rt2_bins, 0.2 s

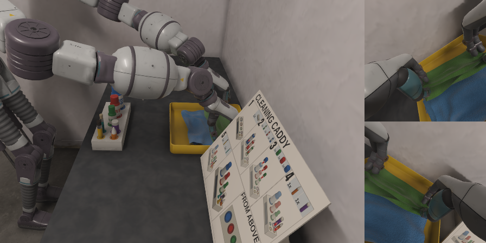R 918 -366 37, -2 1 -100, 100 -2 -2, 16, tips 22 40 153, 30 76 155, 5 77 155. L 919 -168 46, -2 -1 -100, -100 1 2, 18, tips 21 -38 153, 30 -76 154, 6 -78 154. Base. Camera 716 -1167 611, 6 84 -54, 100 -4 6

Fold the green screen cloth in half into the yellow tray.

0 130 128 124 129 130 128 219 128 128 128 128 128 128 128 128 128 130 128 124 128 128 128 227 128 125 127 128 131 127 128 129 127 128 128 128
